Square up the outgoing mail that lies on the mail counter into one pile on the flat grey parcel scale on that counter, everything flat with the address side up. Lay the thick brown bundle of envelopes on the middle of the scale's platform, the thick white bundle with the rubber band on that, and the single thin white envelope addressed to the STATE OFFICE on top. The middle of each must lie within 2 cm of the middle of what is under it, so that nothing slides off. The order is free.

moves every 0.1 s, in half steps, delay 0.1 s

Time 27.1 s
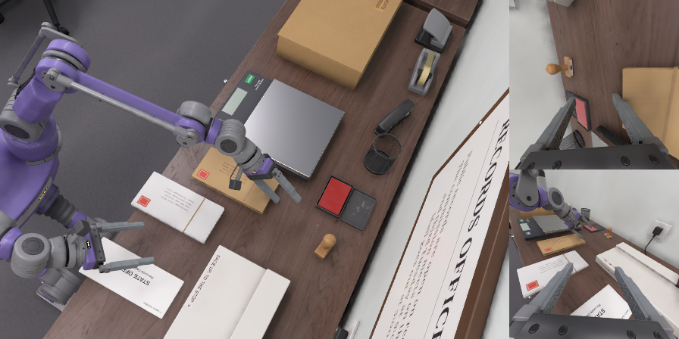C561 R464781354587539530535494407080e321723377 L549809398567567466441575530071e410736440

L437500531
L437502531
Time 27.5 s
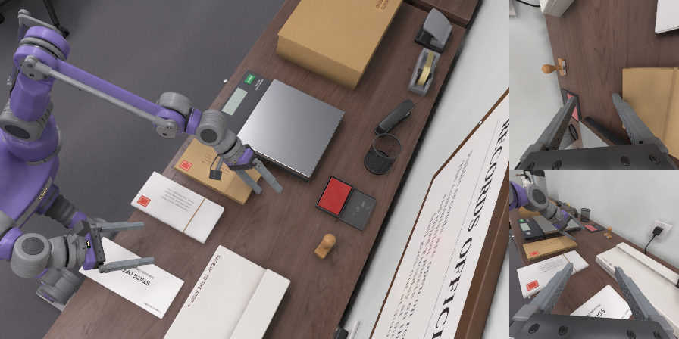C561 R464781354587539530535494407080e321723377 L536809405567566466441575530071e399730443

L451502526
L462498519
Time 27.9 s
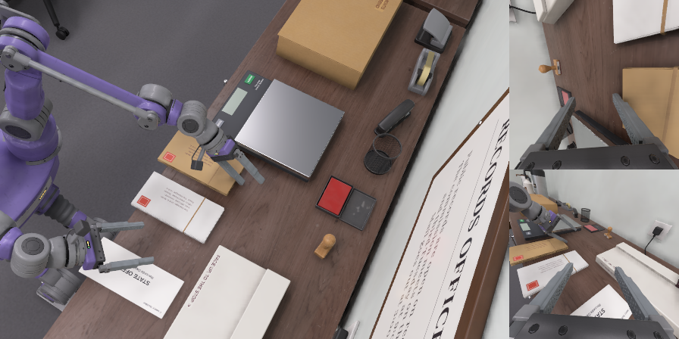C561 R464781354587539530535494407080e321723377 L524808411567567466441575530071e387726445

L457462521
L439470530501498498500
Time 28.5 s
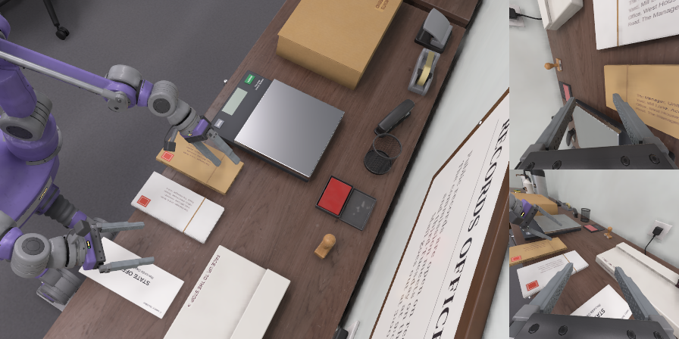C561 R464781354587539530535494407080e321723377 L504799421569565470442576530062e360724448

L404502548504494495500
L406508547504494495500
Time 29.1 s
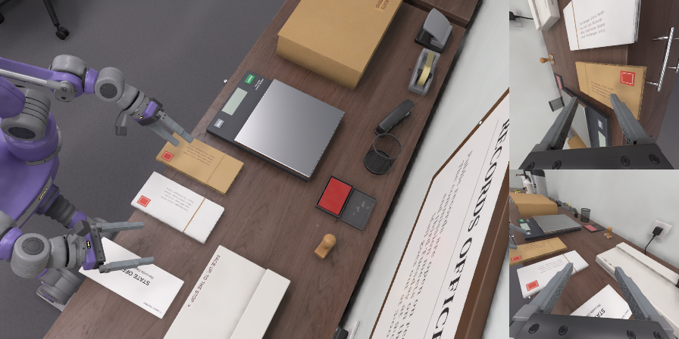C561 R464781354587539530535494407080e321723377 L474803436575562477445578529062e325734446

L454542523501496496500
L470542513501496496500
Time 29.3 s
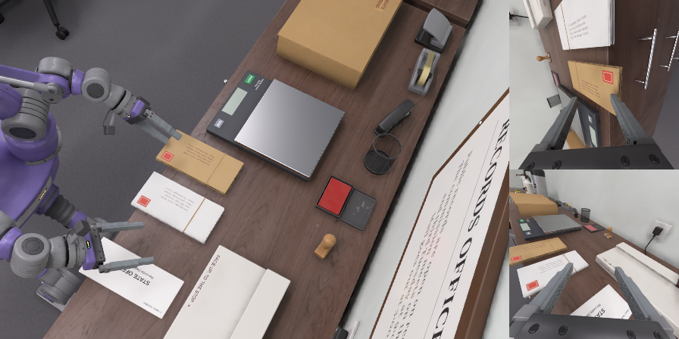C561 R464781354587539530535494407080e321723377 L467807439577561479445579528062e320738444

L485526508
hold
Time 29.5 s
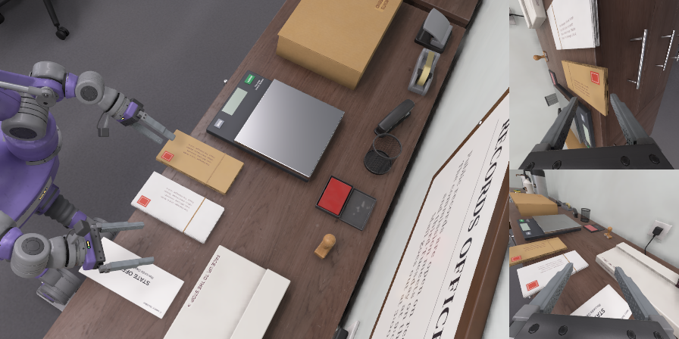C561 R464781354587539530535494407080e321723377 L465811440578559480446580528062e319738444

L500500500500500500500
hold
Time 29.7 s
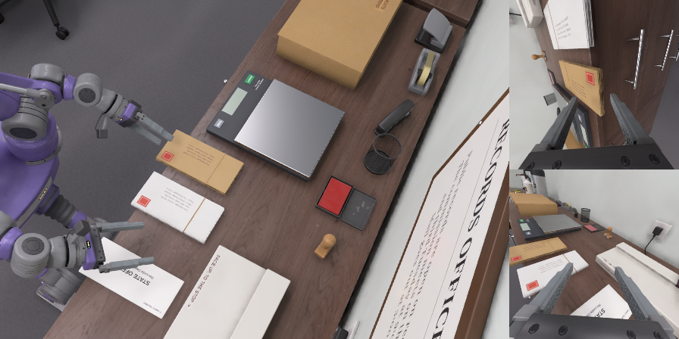C561 R464781354587539530535494407080e321723377 L464811440578559480446580527062e319739444

L503502499
L520516496
L539528490
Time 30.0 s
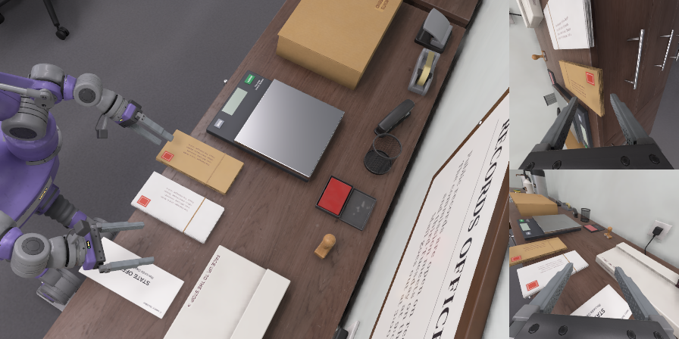C561 R464781354587539530535494407080e321723377 L465812440578559480446580527062e322736445

L544532487
L540528488
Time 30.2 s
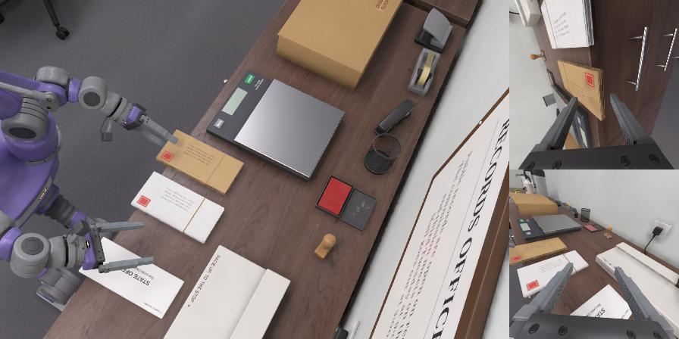C561 R464781354587539530535494407080e321723377 L470815439578559480446580527062e332731447

L526516492
L514502496
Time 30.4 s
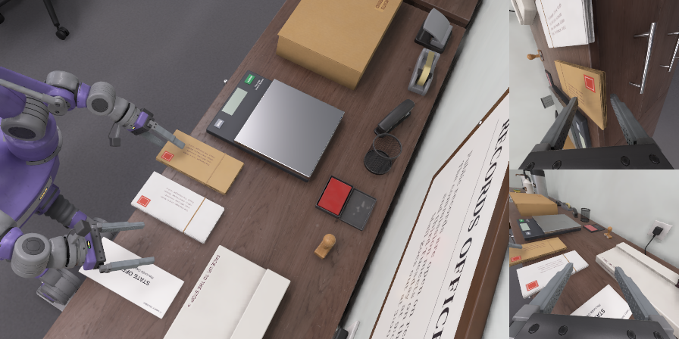C561 R464781354587540530535494407080e321723377 L474818437578559480446580527062e338728447

L505486497
L503468499500500500460
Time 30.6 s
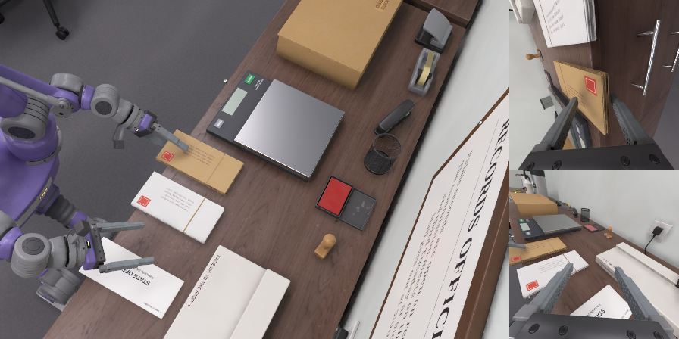C561 R464781354587539530535494407080e321723377 L475818437578559480446580527062e338728447

L505446497497500495460
L510426495494500487460
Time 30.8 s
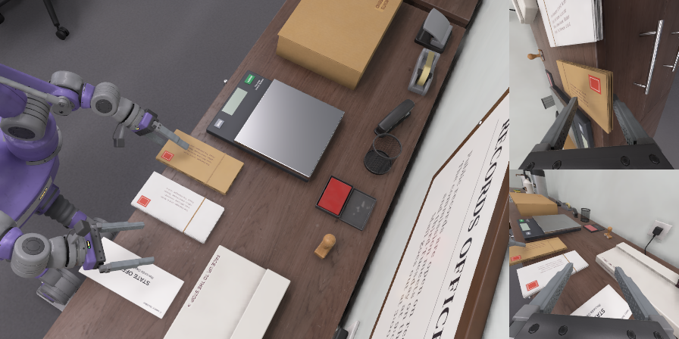C561 R464781354587539530535494407080e321723377 L475813437578559480447580527054e334730447

L515416492492500485460
L520416490492500485468
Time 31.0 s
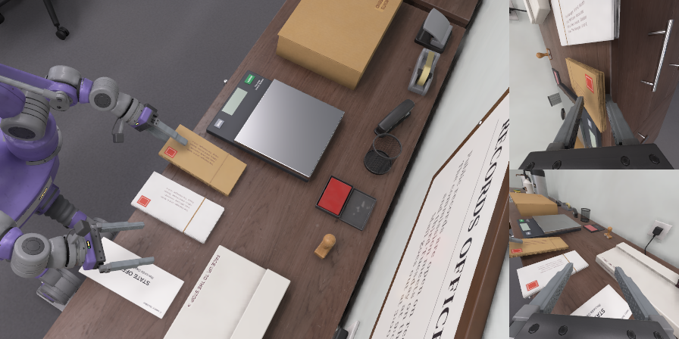C561 R464781354587539530535494407080e321723377 L476807437580556479449582526032e331731447

L525420487492500487500
L528426486494500487500
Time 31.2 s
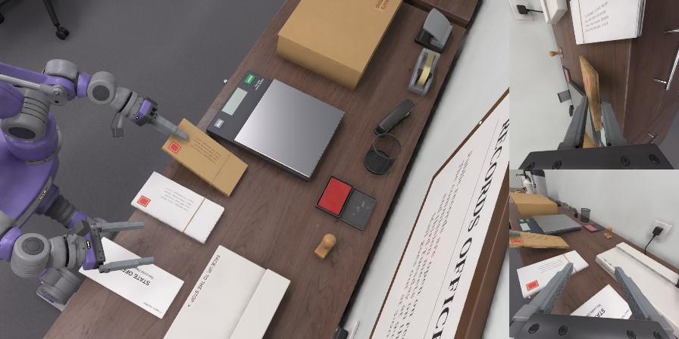C561 R464781354587539530535494407080e321723377 L479796435584550477455586523022e328733447

L518454489497500491500
L506484496
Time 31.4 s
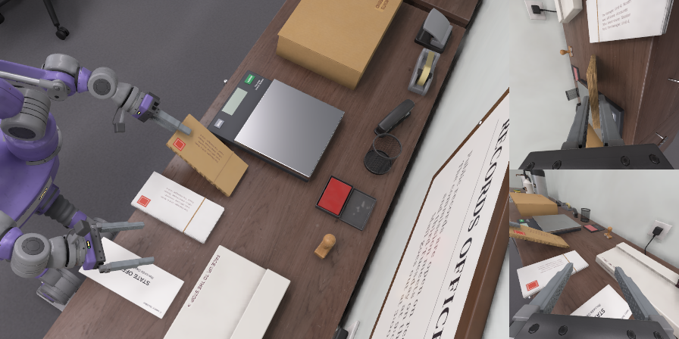C561 R464781354587539530535494407080e321723377 L482788434586546476458588521013e328733447

hold
L500498500
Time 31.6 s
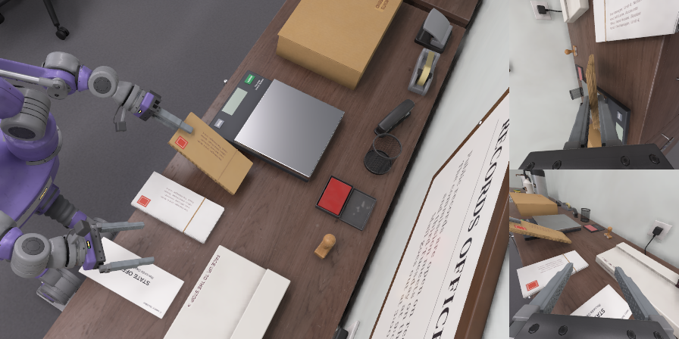C561 R464781354587539530535494407080e321723377 L482788434586545476459589521013e328733447

hold
hold
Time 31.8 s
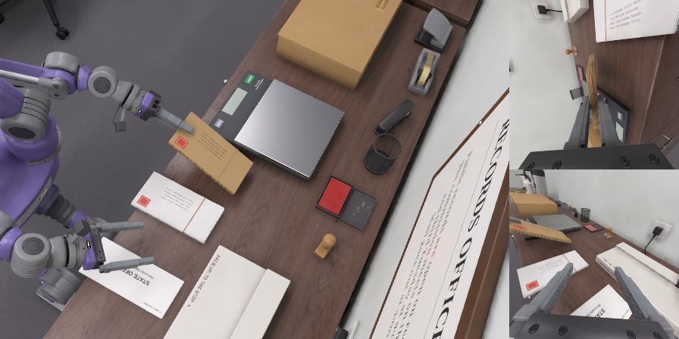C561 R464781354587539530535494407080e321723377 L482787434586545476459589521013e328733447

hold
L519486506497500495500
L539470515495500490500
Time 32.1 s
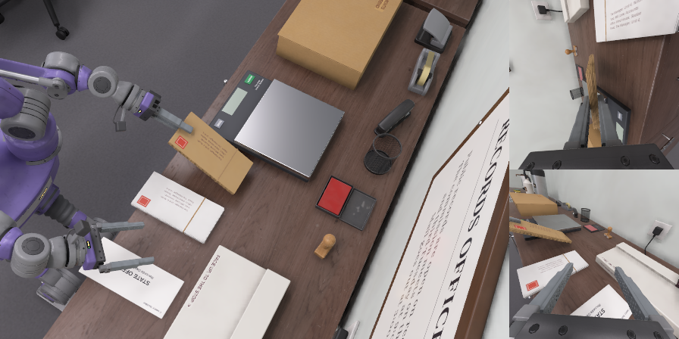C561 R464781354587539530535494407080e321723377 L482787434586545476459589521013e328733447

L559468526495500490500
L570474536497500491500
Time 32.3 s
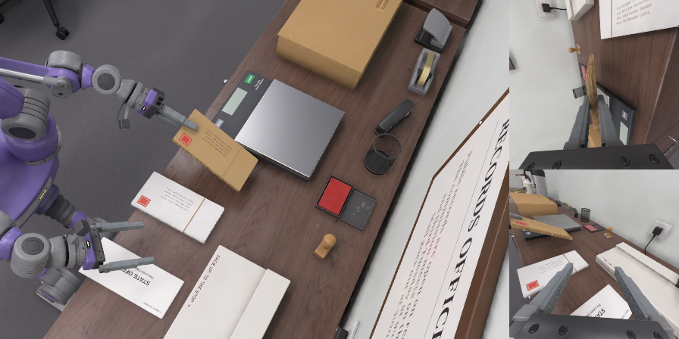C561 R464781354587539530535494407080e321723377 L488784436588541475463591519013e335730444

L580482544498500493500
L585492550498500493500
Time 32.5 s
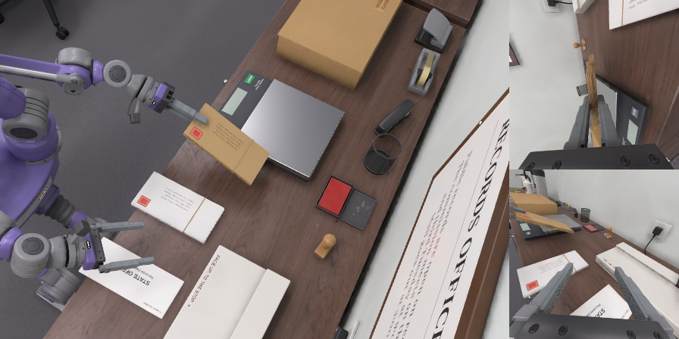C561 R464781354587539530535494407080e321723377 L496781440589538474466592518013e344727441

L589500555497500495500
L592506558497498497500
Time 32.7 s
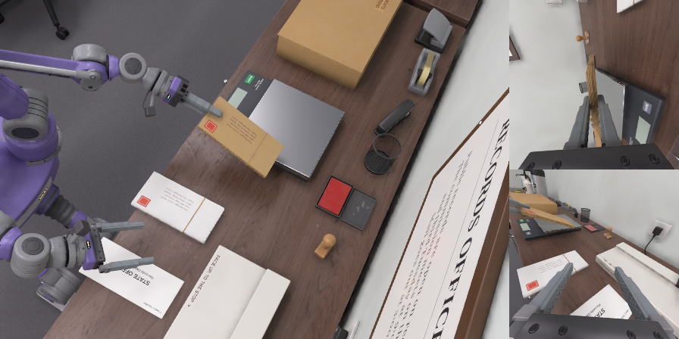C561 R464781354587539530535494407080e321723377 L505781446590535474468593518013e356725441

L590512560497498497500
L585516560
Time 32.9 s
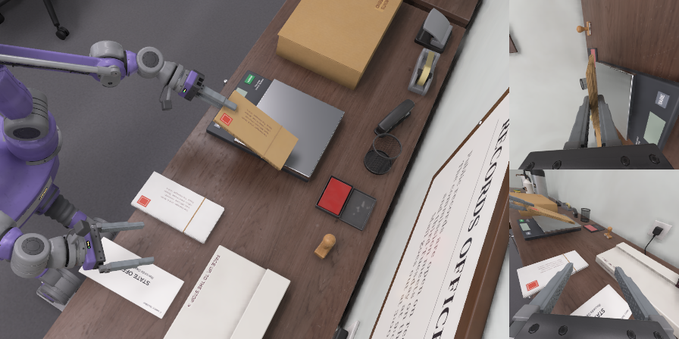C561 R464781354587539530535494407080e321723377 L515781452590534474469594516013e369724443

L580518558499500497500
L573518552499500497500
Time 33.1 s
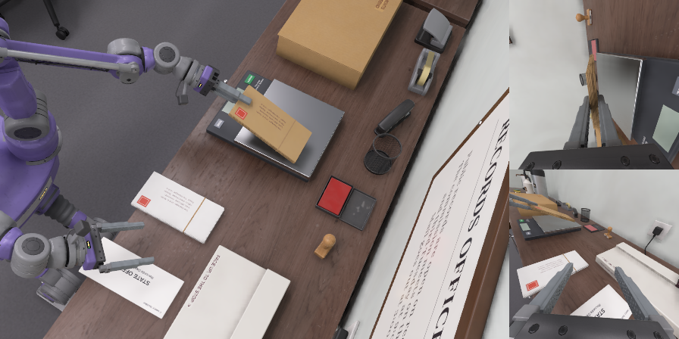C561 R464781354587539530535494407080e321723377 L524783459590533473470594516013e380724445

L561520544499500497500
L550522534499498497500
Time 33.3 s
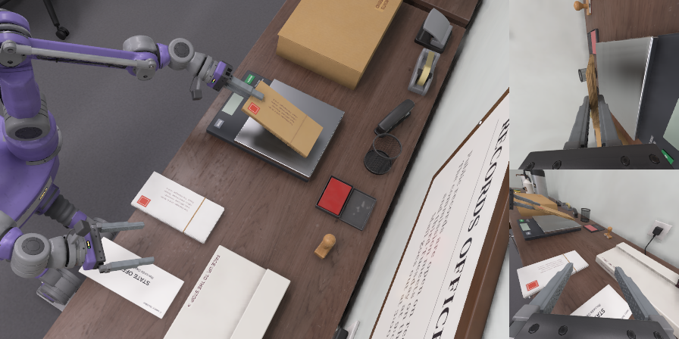C561 R464781354587539530535494407080e321723377 L532786464591533473471594515013e388726448

L530526517499498497500
L514526503
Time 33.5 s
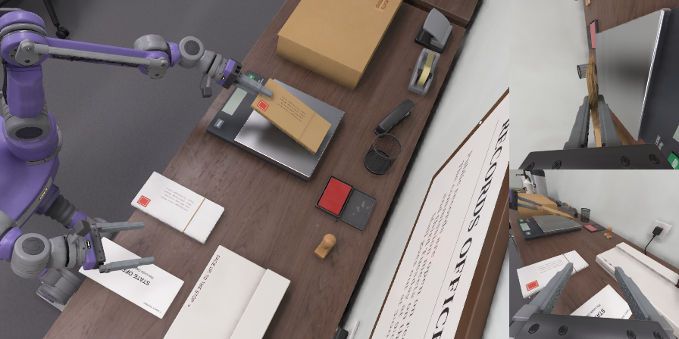C561 R464781354587539530535494407080e321723377 L537788468591532473471595515013e393727450

L503514497
L501504498
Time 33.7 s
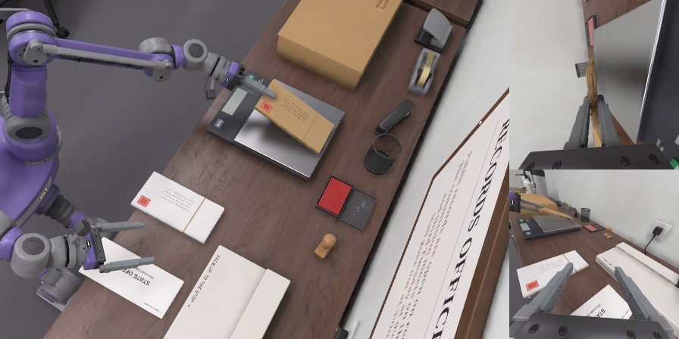C561 R464781354587539530535494407080e321723377 L538791467591531474472595514013e394728450

hold
hold
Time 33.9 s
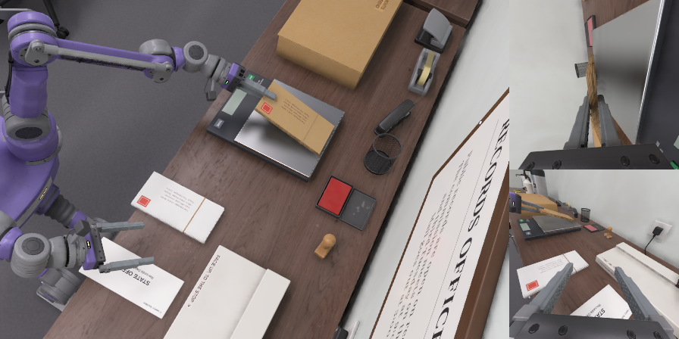C561 R464781354587539530535494407080e321723377 L538791467591531474472595514013e394728450

L500500500499500502540
L500500500499500502540
L500500500500502500540
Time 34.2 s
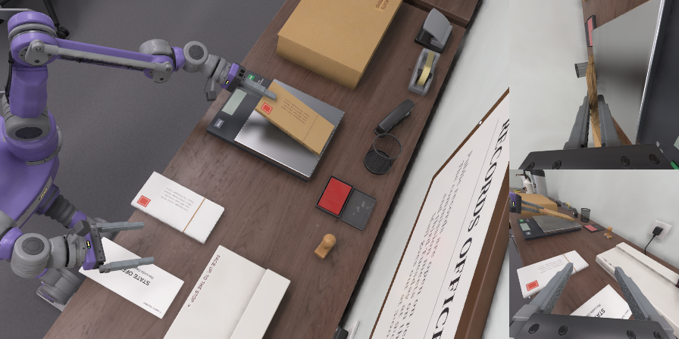C561 R464781354587539530535494407080e321723377 L538791467591531474472595514019e394728450

L500500500500502500528
hold
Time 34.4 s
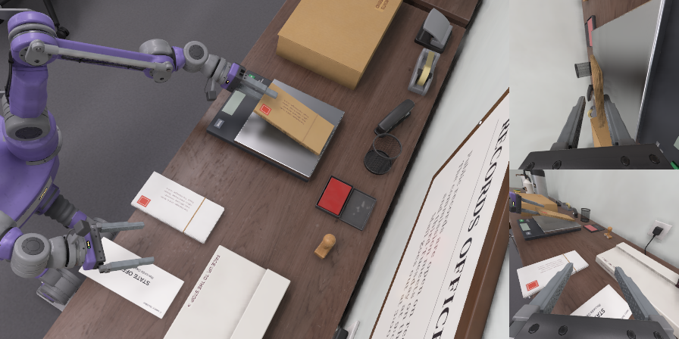C561 R464781354587539530535494407080e321723377 L538791467591531473472595514047e395728451

hold
L500506500506500508500
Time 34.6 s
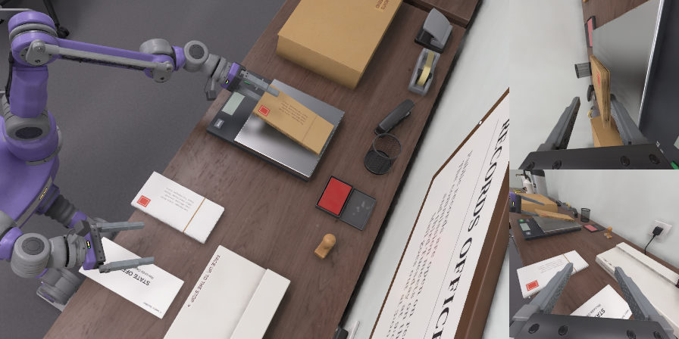C561 R464781354587539530535494407080e321723377 L538791467591531473472595514054e395728451

L500520500512500521500
L500530500515500530500
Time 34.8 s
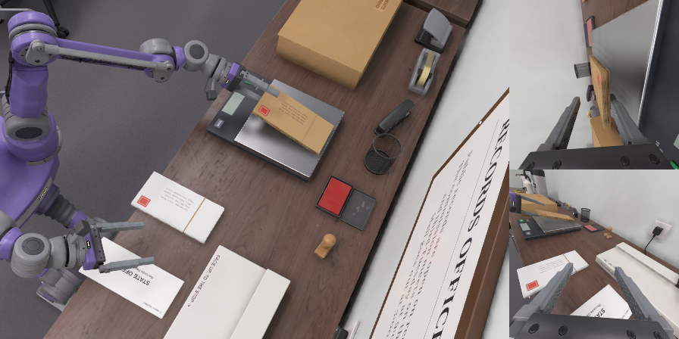C561 R464781354587539530535494407080e321723377 L538792467590536474468593517054e394728450

L500530500518500535500
L495526503518500535500
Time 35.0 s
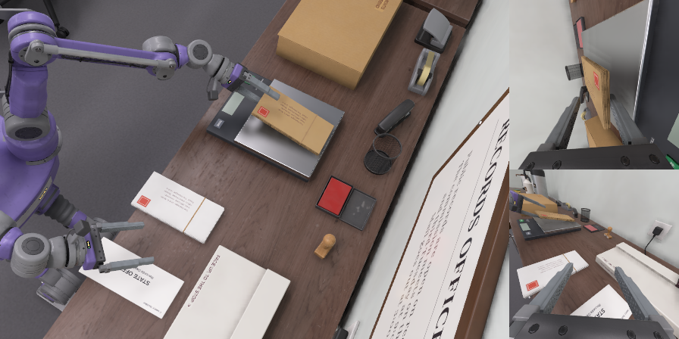C561 R464781354587539530535494407080e321723377 L538796467584548476457587522054e395728450

L485524506518498534500
L474518514514498526500
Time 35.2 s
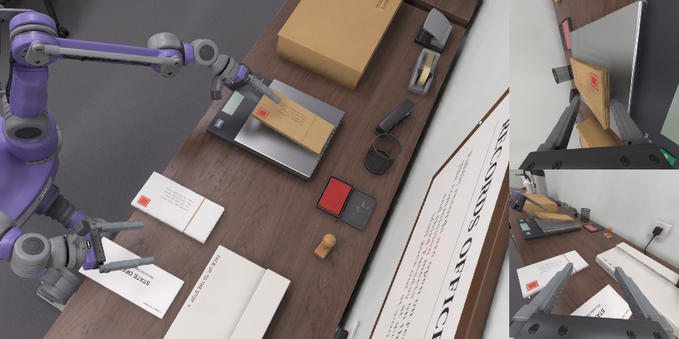C561 R464781354587539530535494407080e321723377 L537798468577560480446579528054e395728450

L461508521508500513500
L464500519
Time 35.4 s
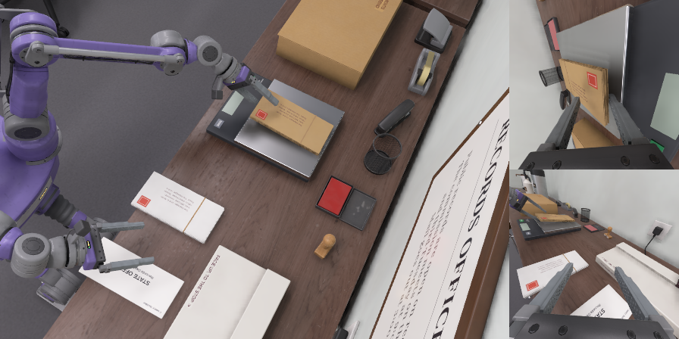C561 R464781354587539530535494407080e321723377 L534800469572567483439573531054e393727450

L480500510
hold
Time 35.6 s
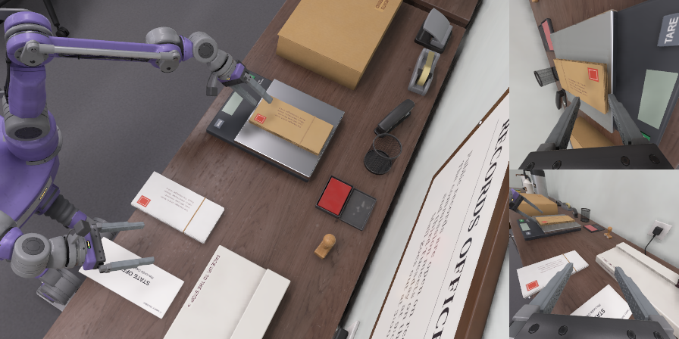C561 R464781354587539530535494407080e321723377 L530800471572568483439573532054e392727449

hold
hold
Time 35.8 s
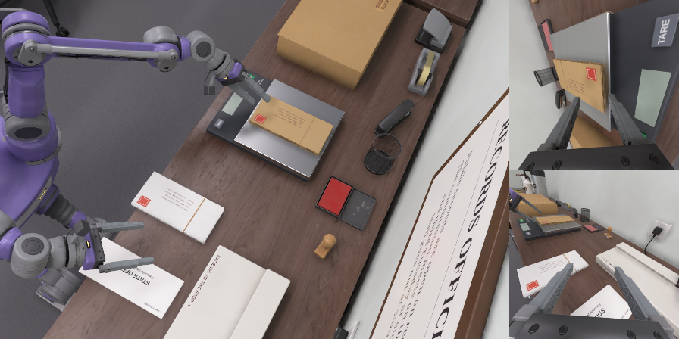C561 R464781354587539530535494407080e321723377 L530800471572568483439572532054e392727449

L478494484501496498500
L455488466503492497500
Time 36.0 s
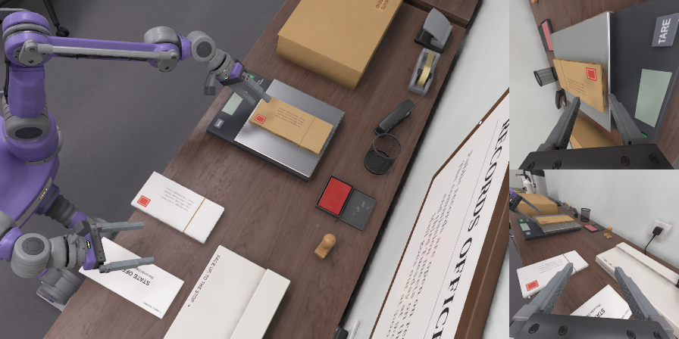C561 R464781354587540530535494407080e321723377 L530800471572568484439573531054e389726449

L436484451506490496500
L426484445506490496526
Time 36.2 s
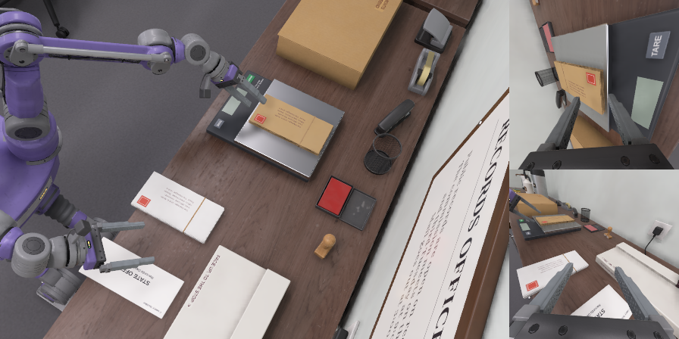C561 R464781354587539530535494407080e321723377 L524798466573567487439573530054e381725446

L419488441504492495500
L413492439504492495500
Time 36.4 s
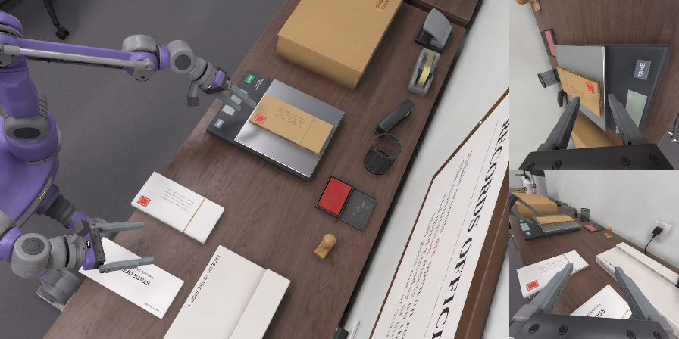C561 R464781354587539530535494407080e321723377 L515797460575566491439573530058e369724444

L410498440504494495500
L410506440502496494500
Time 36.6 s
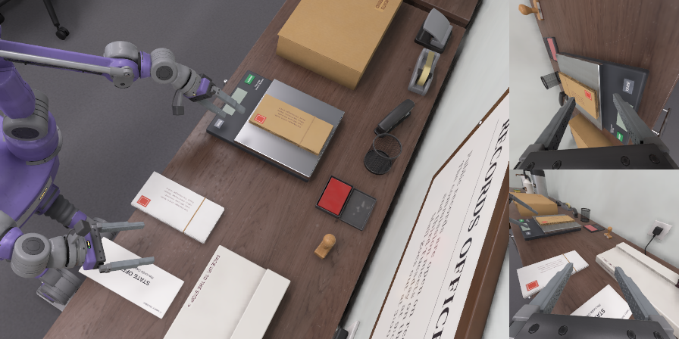C561 R464781354587539530535494407080e321723377 L506796453576564495440574529080e357724444

L412516441502496494500
L412524443
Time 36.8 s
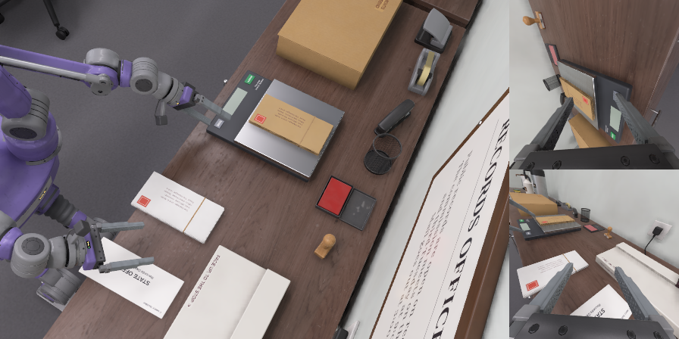C561 R464781354587539530535494407080e321723377 L496797447578563496441575529080e346726447

L412528443499500497500
L412532443497500497500
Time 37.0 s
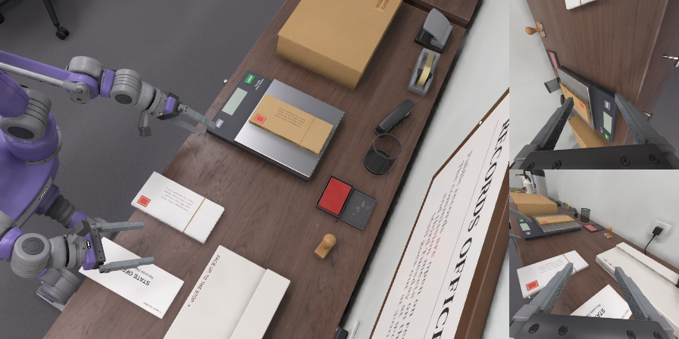C561 R464781354587539530535494407080e321723377 L486800441579562497442576529080e337728453

L414536442497500497500
L417538440497502497500
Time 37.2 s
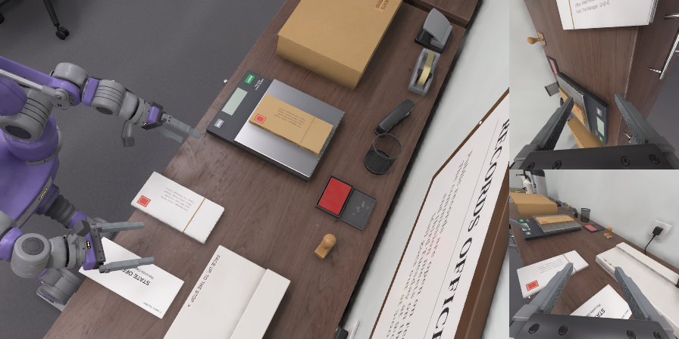C561 R464781354587539530535494407080e321723377 L477803434580560497443577528080e331732461

L422538438497504497500
L429538434497502497500
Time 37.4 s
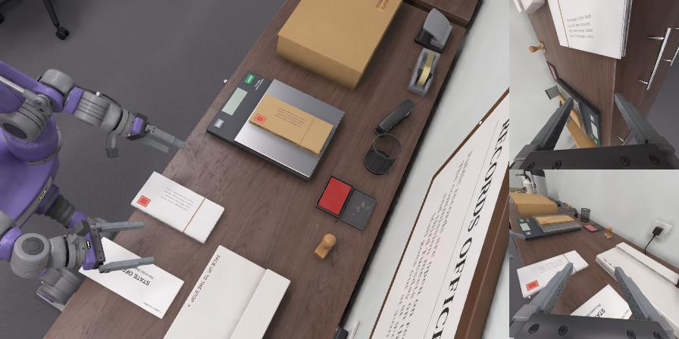C561 R464781354587539530535494407080e321723377 L468808428580559495444578528080e329734472

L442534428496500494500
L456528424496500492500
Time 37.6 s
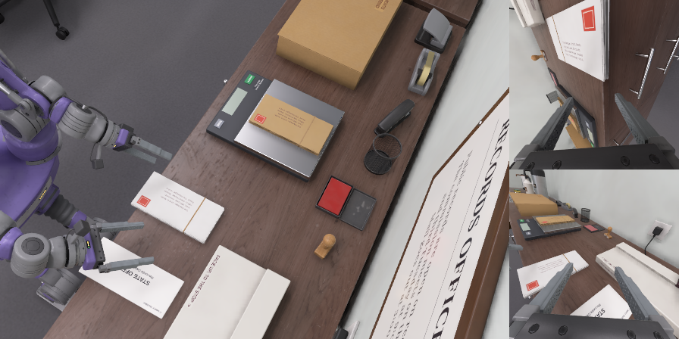C561 R464781354587539530535494407080e321723377 L460812421581558494446579527080e336734483

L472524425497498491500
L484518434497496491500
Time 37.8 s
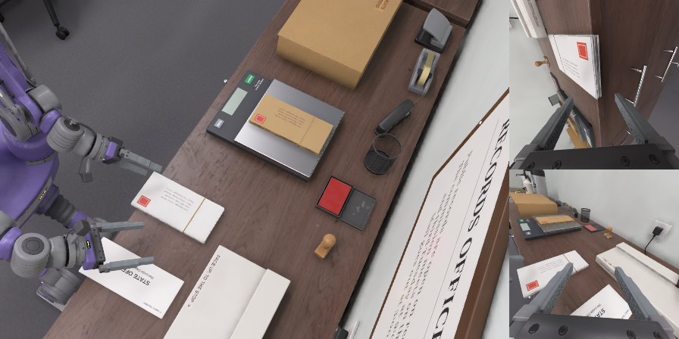C561 R464781354587540530535493407080e321723377 L456814412584555494449582526080e349731484

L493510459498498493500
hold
